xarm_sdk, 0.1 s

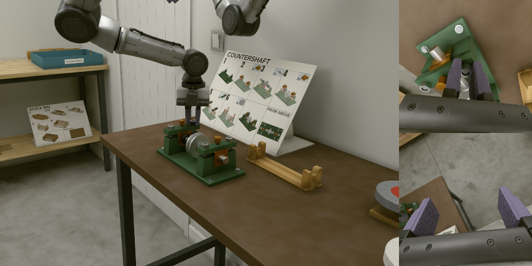R 593 -162 454, 25 72 -64, 94 -34 -1, 94. L 195 6 103, 0 0 -100, -64 -77 0, 16. Base. Camera -651 594 437, 76 -55 -34, -58 -81 2
right.set_servo_cartesian([592.7, -162.2, 454.2, -179.1, -50.0, 69.6])
right.set_gripper_position(850)
left.set_servo_cartesian([194.9, 5.8, 102.6, 180.0, 0.3, -39.5])
left.set_gripper_position(146)
base.move(0.0, 0.0, 0.0)

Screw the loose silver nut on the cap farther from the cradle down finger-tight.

right.set_servo_cartesian([592.8, -162.0, 454.6, -179.1, -50.0, 69.6])
left.set_servo_cartesian([195.5, 5.1, 102.6, 180.2, -0.2, -69.0])
left.set_gripper_position(1)
base.move(0.1, 0.0, 0.0)
